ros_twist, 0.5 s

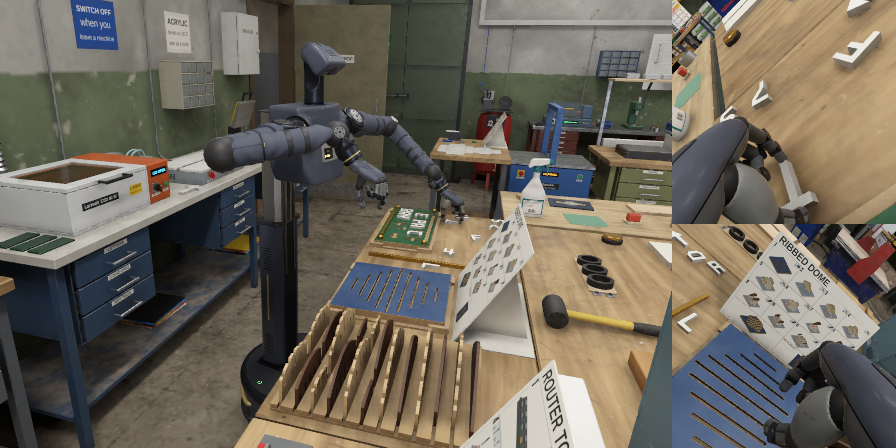R 426 -291 271, 0 0 -100, 96 29 0, 19, tips 15 23 125, 15 71 125, 6 44 74, -10 40 66, -21 39 59. L 468 472 19, 2 0 -100, -99 -14 -2, 35, tips 15 -11 124, 15 -78 125, 6 -44 69, -10 -40 61, -21 -40 55. Base. Camera 961 -1477 653, -46 83 -32, 87 49 2

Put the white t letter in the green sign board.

right_twist: {linear: {x: 0.000, y: 0.000, z: 0.000}, angular: {x: 0.00, y: 0.00, z: 0.00}}
right_gripper: {position: 0.020}
right_thumb: {thumb_x: 0.000, thumb_y: 0.000, thumb_z: 0.000}
right_index: {index_x: 0.000, index_y: 0.000, index_z: 0.000}
right_middle: {middle_x: 0.000, middle_y: 0.000, middle_z: 0.000}
right_ring: {ring_x: 0.000, ring_y: 0.000, ring_z: 0.000}
right_little: {little_x: 0.000, little_y: 0.000, little_z: 0.000}
left_twist: {linear: {x: -0.008, y: -0.018, z: 0.074}, angular: {x: 0.00, y: 0.00, z: -0.53}}
left_gripper: {position: 0.020}
left_thumb: {thumb_x: 0.000, thumb_y: 0.000, thumb_z: 0.000}
left_index: {index_x: 0.000, index_y: 0.000, index_z: 0.000}
left_middle: {middle_x: 0.000, middle_y: 0.000, middle_z: -0.010}
left_ring: {ring_x: 0.000, ring_y: -0.002, ring_z: -0.006}
left_little: {little_x: -0.001, little_y: -0.001, little_z: -0.004}
cmd_vel: {linear: {x: 0.000, y: 0.000}, angular: {z: 0.000}}
